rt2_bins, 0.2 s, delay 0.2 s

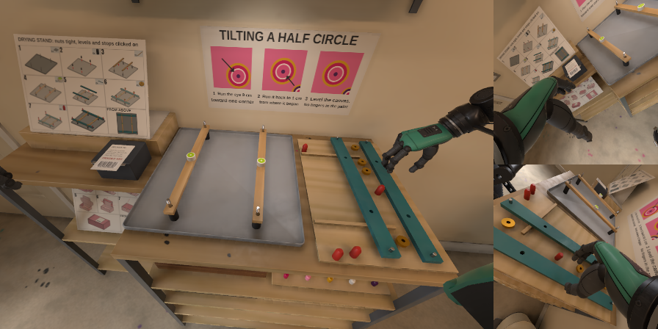R 417 -575 88, 0 0 -100, 33 94 0, 51, tips 15 14 124, 24 80 126, 7 80 125, -10 40 66, -21 39 60. L 398 323 218, 0 -1 -100, -93 37 0, 96, tips 15 12 123, 21 -106 124, 4 -106 125, -13 -107 122, -28 -104 102. Base. Head -15 38. Camera 122 -23 490, 70 -20 -68, -26 -97 2

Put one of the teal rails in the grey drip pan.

0 128 128 127 128 128 128 119 128 128 128 128 128 128 128 128 128 128 128 128 128 128 128 128 128 128 128 128 128 0 128 128 128 128 128 128 128 128 128 128 128 128 128 128 128 128 128 128 128 128
